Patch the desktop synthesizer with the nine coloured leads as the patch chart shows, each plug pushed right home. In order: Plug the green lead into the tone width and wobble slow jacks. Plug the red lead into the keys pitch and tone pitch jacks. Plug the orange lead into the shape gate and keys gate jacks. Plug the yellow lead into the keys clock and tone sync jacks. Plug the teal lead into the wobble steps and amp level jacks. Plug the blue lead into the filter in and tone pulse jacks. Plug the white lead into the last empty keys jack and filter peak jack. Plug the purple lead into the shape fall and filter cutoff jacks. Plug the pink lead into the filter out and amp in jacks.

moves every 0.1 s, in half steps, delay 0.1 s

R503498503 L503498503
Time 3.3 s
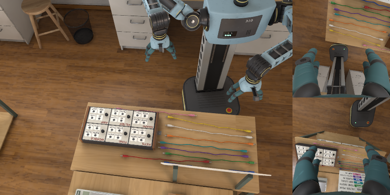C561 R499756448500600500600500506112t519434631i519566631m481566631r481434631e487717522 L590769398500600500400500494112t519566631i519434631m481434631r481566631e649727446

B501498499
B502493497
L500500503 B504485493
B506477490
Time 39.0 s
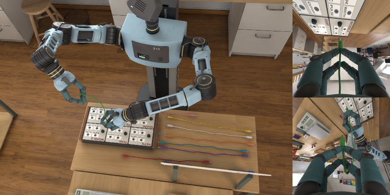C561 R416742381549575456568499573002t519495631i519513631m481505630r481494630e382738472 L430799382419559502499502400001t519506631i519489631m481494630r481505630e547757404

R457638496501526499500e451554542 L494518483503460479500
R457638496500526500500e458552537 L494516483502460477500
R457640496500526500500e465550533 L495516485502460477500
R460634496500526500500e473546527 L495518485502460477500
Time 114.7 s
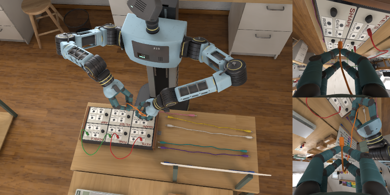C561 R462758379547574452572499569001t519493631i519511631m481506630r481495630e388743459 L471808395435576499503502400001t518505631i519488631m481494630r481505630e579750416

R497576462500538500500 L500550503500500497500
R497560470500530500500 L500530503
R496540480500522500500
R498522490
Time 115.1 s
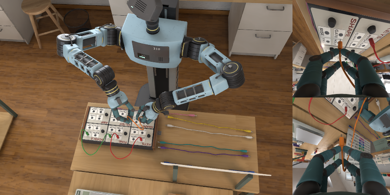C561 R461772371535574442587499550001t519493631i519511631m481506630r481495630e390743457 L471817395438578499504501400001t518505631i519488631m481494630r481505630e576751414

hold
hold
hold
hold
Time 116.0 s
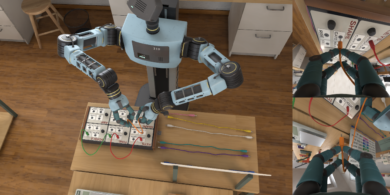C561 R461774370532574441588499547001t519493631i519511631m481506630r481495630e390743457 L471818395442581498504501400001t518505631i519488631m481494630r481505630e574750413

L500512503
L500510503
hold
hold
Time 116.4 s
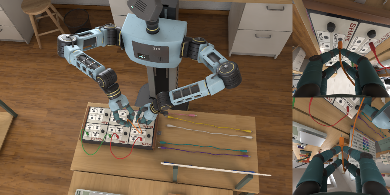C561 R461774370532574441588499547001t519493631i519511631m481506630r481495630e390743457 L471820395444583498504500400001t518505631i519488631m481494630r481505630e572749413

hold
L501508501
L501514501
L499522501
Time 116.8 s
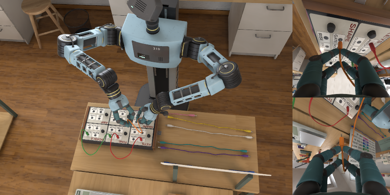C561 R461774370532574441588499547001t519493631i519511631m481506630r481495630e390743457 L471820395444583498504500400001t518505631i519488631m481494630r481505630e572749413

L499526501
L497526500
L499528501
L499526501
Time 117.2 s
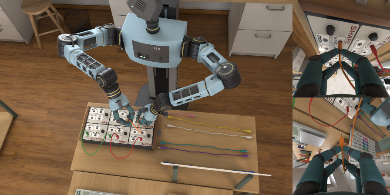C561 R461774370532574441588499547001t519493631i519511631m481506630r481495630e390743457 L471823395444583498504500400001t518505631i519488631m481494630r481505630e571750412

hold
Lt501495498i500509497m500506497r500494497
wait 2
L501504501t501497499i500507498m500504498r500496498
L504490501t501508501i500497500m500493500r500508500
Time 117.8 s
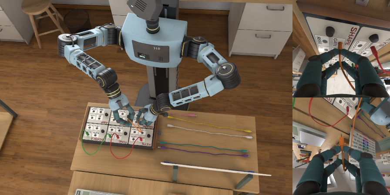C561 R461774370532574441588499547001t519493631i519511631m481506630r481495630e390743457 L471824395444583498504500400001t518505630i519488630m481493630r481506630e571750412

L514470502t501520501i500486501m500481501r500520501
R501502501 L524444503499500501500t501523501i500483501m500477501r500523501
R502518504 L540414507t500517500i500485501
R502540504 L547392508i500492500
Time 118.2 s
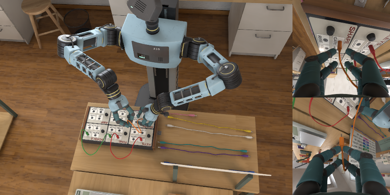C561 R460774369532574441588498547001t519493631i519511631m481506630r481495630e390743457 L472820394444583498504500400028t519522632i519478631m481479631r481520631e574750413

R500568503500502500500 L544374505e552478541
R499588501 L537366504m500499500
R499600501e492524490 L533370503
R499604501 L536382503501502496500
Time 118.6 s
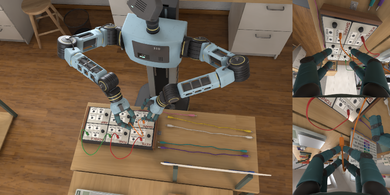C561 R461785370532574441589499546001t519493631i519511631m481506630r481495630e388747456 L480798395444583497505499400044t518530631i519470631m481470631r481530631e584746422

R500604503 L562412500501504493500
R502604504 L592446497499506489500
R502602504 L620482493498508487500
R502596504e502532483 L634508492498510485500
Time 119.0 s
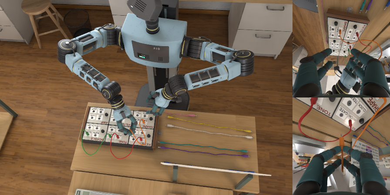C561 R460800369532574441589498546001t519493631i519511631m481506630r481495630e387751454 L489785395446584498503499400044t518530631i519470631m481470631r481530631e589746426

R500580503 L640526492499510483500
R500562503 L640538492499510483500
R499538504 L638546493501508482500
R499520504 L638548493501508482500
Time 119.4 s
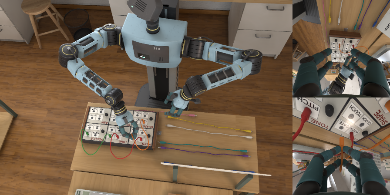C561 R461816369532574441589498546001t519493631i519511631m481506630r481495630e388756451 L514789393453588499497498400044t518530631i519470631m481470631r481530631e603759436

L638548493499510480500
L638548493498510482500
L638548493498510482500
L638548493501508482500
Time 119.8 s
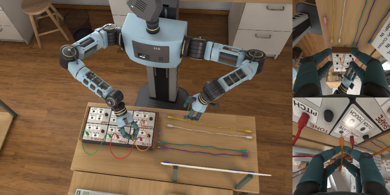C561 R461817370532574441589499546001t519493631i519511631m481506630r481495630e388757451 L534796391460592501493498400044t518530631i519470631m481470631r481530631e608768442

L638548493501508482500
L637548492499508480500e510550539
L637548492499510480500e507548534
L637548492498510482500e506542532
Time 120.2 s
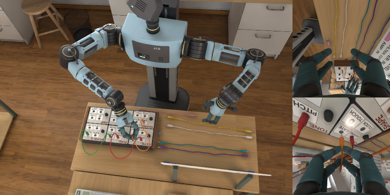C561 R461817370532574441589499546001t519493631i519511631m481506630r481495630e388757451 L557804390468595502488498401044t518530631i519470631m481470631r481530631e612777451

L638546493498510482500e506526532
L638548493498510482500e504520528
L640548495499508480500
L636548494499508480500
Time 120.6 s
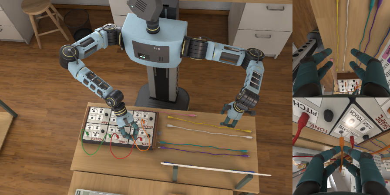C561 R461817370532574441589499546001t519493631i519511631m481506630r481495630e388757451 L579812388476597502482498402044t518530631i519470631m481470631r481530631e613783457

L627554494499508483500
L614562493499506486500
L593572493499504489500
L572580492
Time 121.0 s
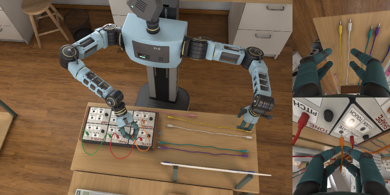C561 R461817370532574441589499546001t519493631i519511631m481506630r481495630e388757451 L601821387484599503478499402044t518530631i519470631m481470631r481530631e613785459

L552574493
L537562495
L523540499
L511520499
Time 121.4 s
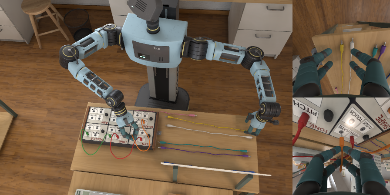C561 R461817370532574441589499546001t519493631i519511631m481506630r481495630e388757451 L611833385487599503477500403044t518530631i519470631m481470631r481530631e613784460

hold
hold
hold
hold
hold
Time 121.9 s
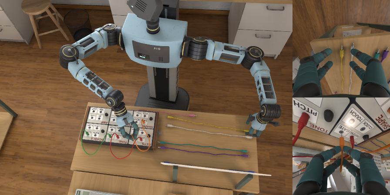C561 R461817370532574441589499546001t519493631i519511631m481506630r481495630e387757451 L612836385488599503477500403044t518530631i519470631m481470631r481530631e613784460

hold
L497496503
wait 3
R497500503496500499500
R496502504493500496500
R495502506488500495500
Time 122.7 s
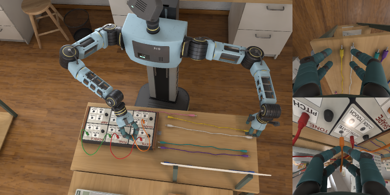C561 R461817370532574440589499546001t519493631i519511631m481506630r481495630e387757452 L612836385488599503477500403044t518530631i519470631m481470631r481530631e613784460

R495504509488500495500
R496508507
R497512506
hold
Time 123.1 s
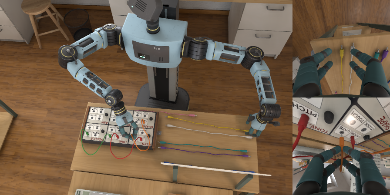C561 R460818370534569436589499546001t519493631i519511631m481506630r481495630e385759453 L612836385488599503477500403044t518530631i519470631m481470631r481530631e613784460

hold
hold
hold
hold
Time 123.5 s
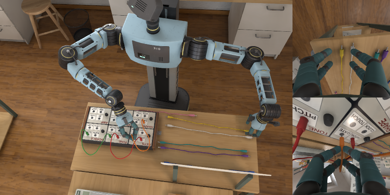C561 R460819370534569436589499546001t519493631i519511631m481506630r481495630e385760453 L612836385488599503477500403044t518530631i519470631m481470631r481530631e613784460

Lt500494500i500504500
Lt500497501i500502501
Lt500497501i500502501
Lt500496501i500503501
